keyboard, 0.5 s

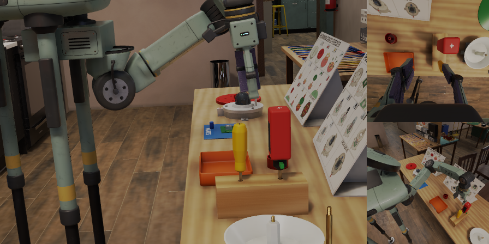R 132 231 1124, 12 99 1, -2 1 -100, 67. Base. Camera 1291, -2 26 97, 100 6 0

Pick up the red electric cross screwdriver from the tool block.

> d12 f11 s55 q1 l2 x1
